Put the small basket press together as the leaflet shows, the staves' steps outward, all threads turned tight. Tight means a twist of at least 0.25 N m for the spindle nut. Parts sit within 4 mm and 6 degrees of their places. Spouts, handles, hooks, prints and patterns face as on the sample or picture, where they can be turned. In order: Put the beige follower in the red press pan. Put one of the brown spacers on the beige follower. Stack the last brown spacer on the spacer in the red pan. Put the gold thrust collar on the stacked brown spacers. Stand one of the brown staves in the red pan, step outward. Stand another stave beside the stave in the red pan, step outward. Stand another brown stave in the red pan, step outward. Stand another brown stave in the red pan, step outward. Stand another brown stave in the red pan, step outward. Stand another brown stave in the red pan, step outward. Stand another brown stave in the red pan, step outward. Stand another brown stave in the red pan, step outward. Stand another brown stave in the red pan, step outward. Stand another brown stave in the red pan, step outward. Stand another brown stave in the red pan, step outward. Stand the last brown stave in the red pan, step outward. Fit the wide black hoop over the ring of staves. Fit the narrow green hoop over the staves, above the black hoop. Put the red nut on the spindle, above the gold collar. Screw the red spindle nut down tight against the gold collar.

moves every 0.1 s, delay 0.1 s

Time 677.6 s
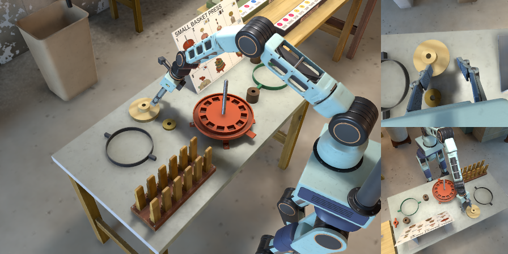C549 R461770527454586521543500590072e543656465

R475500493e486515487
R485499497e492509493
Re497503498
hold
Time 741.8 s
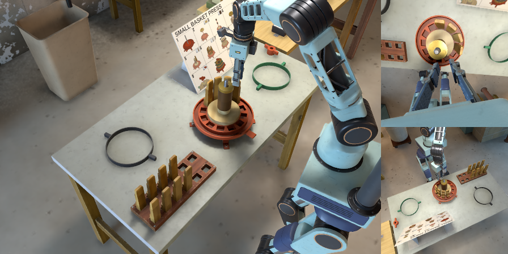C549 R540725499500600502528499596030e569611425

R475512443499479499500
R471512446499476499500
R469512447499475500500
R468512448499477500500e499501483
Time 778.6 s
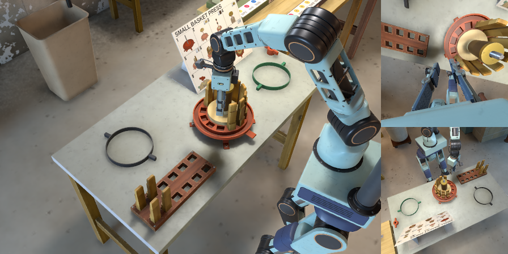C549 R521732471501600500531500595030e562616408

R463507461500537500500e484519468
R464507460500536500500e486520467
R466506458500536501500e489521467
R468506457500536501500
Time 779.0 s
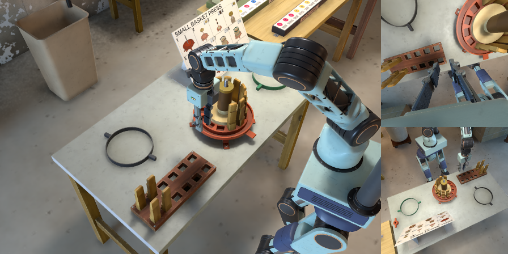C549 R505735453501600500575499566030e556626393

R470506455500536501500
R471507454500536500500
R473507452500536500500e497523467
R476506453500536501500e500523468
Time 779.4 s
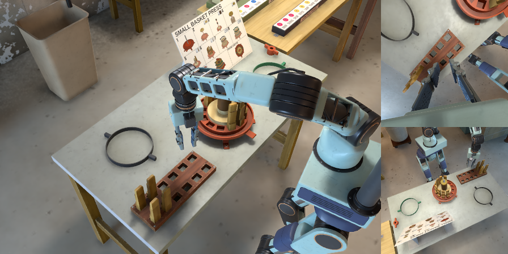C549 R493738433501600499598499517030e554635379

R478507454500537501500e502522472
R480507458500537501500e501522476
R482508463500535501500e501521479
R485509468500532501500e500520482
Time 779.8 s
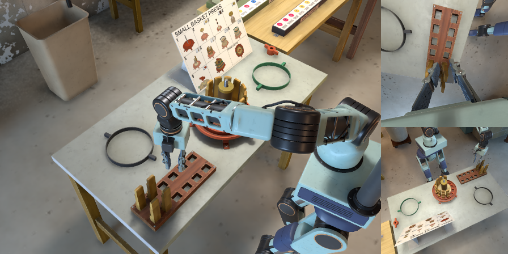C549 R484741413500600500593500464030e555645368

R488513472500525501500
R489517477499517501500
R494521487499509500500
R498522496
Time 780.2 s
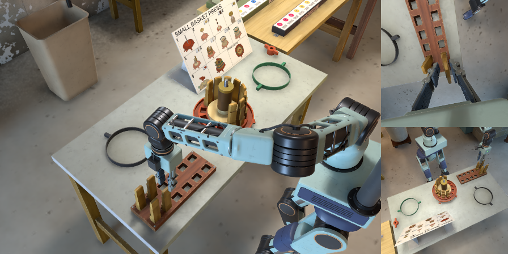C549 R479747402500600499577500436030e554653364

R500518501500500501500
R500512501
R500506500
hold
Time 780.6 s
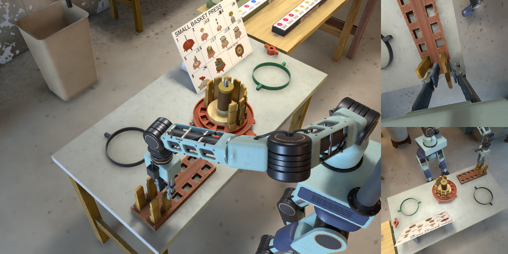C549 R479754402499600499576500435030e553655363

hold
hold
R500500500500500500470
hold
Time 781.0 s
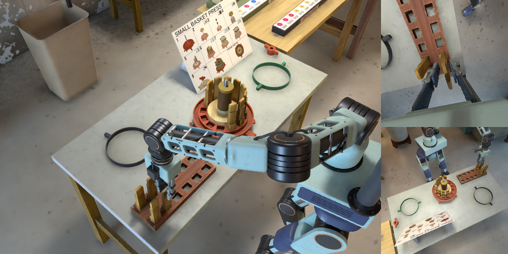C549 R479754402499600499576500435030e553655363

hold
hold
hold
hold
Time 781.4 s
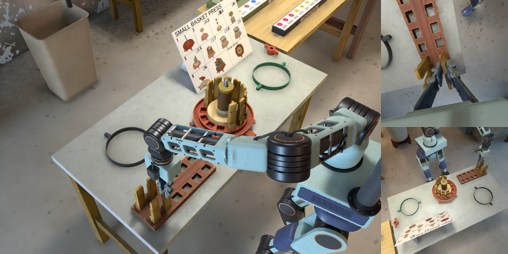C549 R479754402499600499576500435011e553655363

R500497500
R500491500
R500484500e503496499
R500478500
R503477506500497500500
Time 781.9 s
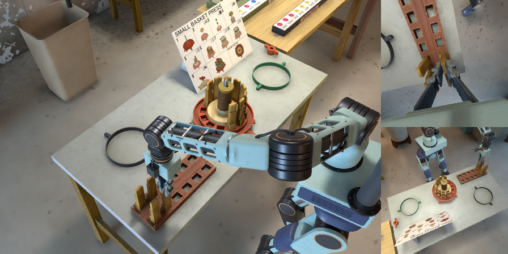C549 R479749402499600499576500435011e554653363

R508477516500491500500
R514481526500484499500
R518486532500476499500
R521490536500469499500e502479517
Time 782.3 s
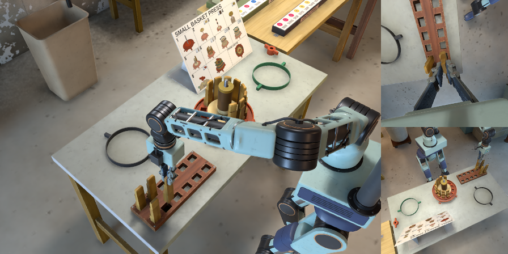C549 R483740410499600499586500449011e556644368

R524492540500464499500e502478520
R526493544500463499500e502476524
R529494548500463500500e503475528
R531494551500462500500e503475532
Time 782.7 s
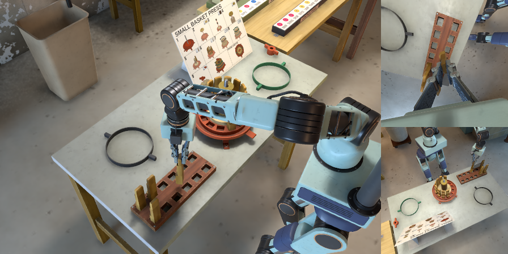C549 R493737428500600499600500500011e557633379

R532494553500462499500e503476536
R533494554501462499500e504477538
R533494554501462500500e505479539
R533494554500462500500e506481541
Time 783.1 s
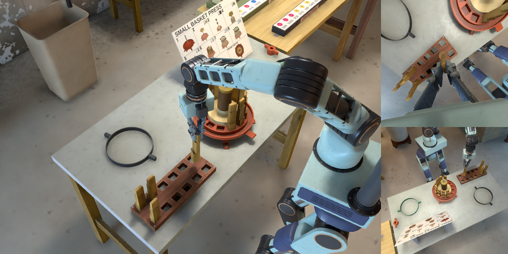C549 R507735452500600500584500553011e559623396

R533495554500463500500e506484542
R532495554500463500500e507486542
R531494551500464500500e508489539
R525495542501470500500
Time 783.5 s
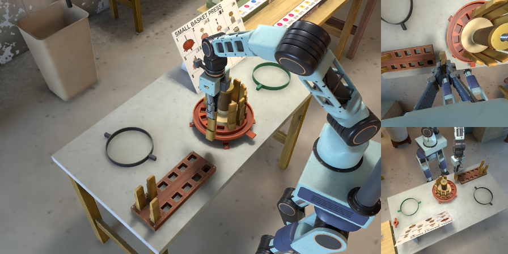C549 R521732476499600499544501590011e561617414

R517497529501480500500
R509498516501489500500
R504499506500495500500
hold
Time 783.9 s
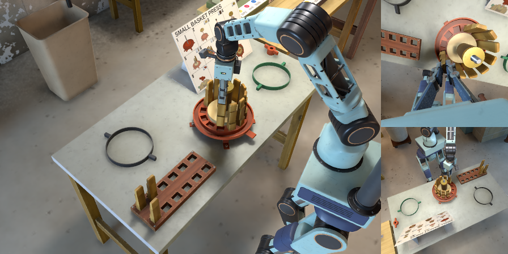C549 R527731487499600500518500598011e563615421

hold
R499504499
R500509499
R500513500501500499500
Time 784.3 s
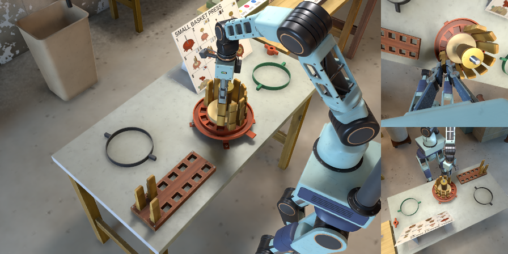C549 R527732487499600500518500598011e562616421

R500514500
R500514499
R500513500
R500513500
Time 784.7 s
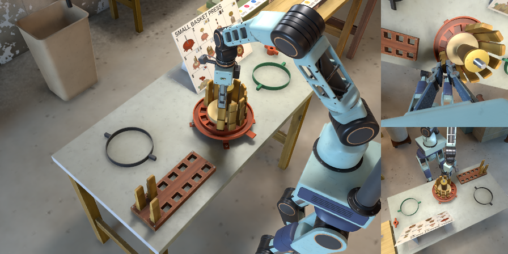C549 R527738487500600501518499598011e559618422

R500514500
R500509500
hold
hold
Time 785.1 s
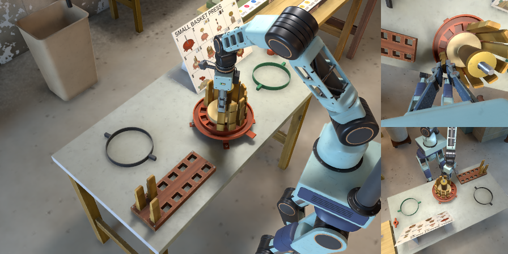C549 R527743487500600501518499598011e557620423

R500500500500500500519
hold
hold
hold
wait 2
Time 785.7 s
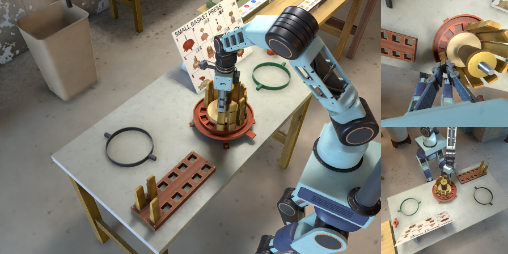C549 R527743487500600501518499598014e557620423

hold
hold
hold
R500496500e499500496
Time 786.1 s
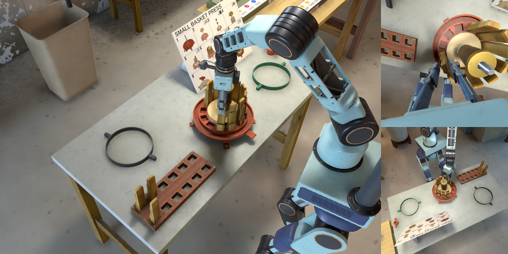C549 R527743487500600501518499598030e557620423

R500491500
R499485499
R498480499500501500500
R492480494500506499500
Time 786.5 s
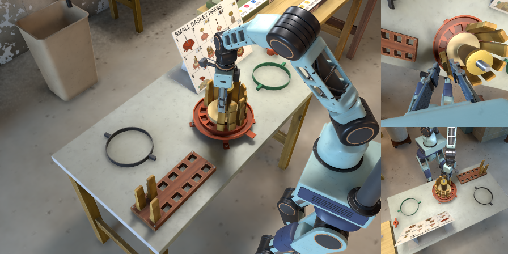C549 R527738487500600501518499598030e559618421

R484483487500513499500
R475490479500523500500
R468496475500531500500e486513474
R461502471500535500500e479520471
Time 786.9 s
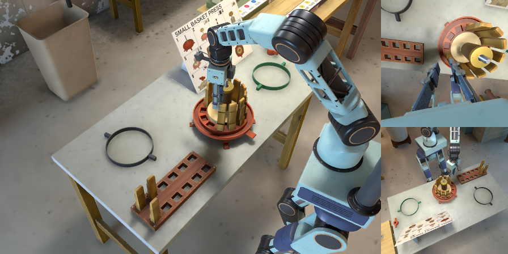C549 R519732480500600500543499591030e557620413

R454506466500536500500e478524470
R452507462501537500500
R453508459501536500500
R455509456500536501500
